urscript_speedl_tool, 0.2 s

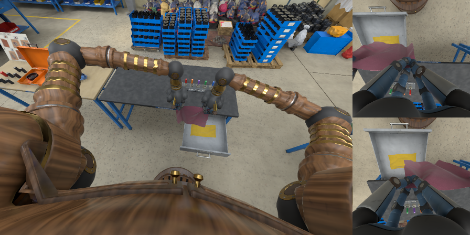R 203 649 430, -6 100 1, -60 -4 80, 1, tips 0 -8 180, 10 0 184, 0 13 181, -11 3 181. L 8 642 459, 5 100 -1, -80 3 -60, 0, tips 0 6 182, 13 0 184, -1 -12 184, -12 -4 181. Base. Camera 1742, 0 86 50, 100 0 0

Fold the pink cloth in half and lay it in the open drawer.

speedl(in_tool([-0.159, -0.086, 0.081, 0.00, 0.00, 0.00]), a=5) # right
rq_move(255) # right
set_thumb([0.000, 0.000, 0.000]) # right
set_index([0.000, 0.000, 0.000]) # right
set_middle([0.000, 0.000, 0.000]) # right
set_ring([0.000, 0.000, 0.000]) # right
speedl(in_tool([0.077, -0.149, 0.089, 0.00, 0.00, 0.00]), a=5) # left
rq_move(255) # left
set_thumb([0.000, 0.000, 0.000]) # left
set_index([0.000, 0.000, 0.000]) # left
set_middle([0.000, 0.000, 0.000]) # left
set_ring([0.000, 0.000, 0.000]) # left
set_base([0.000, 0.000, 0.00])
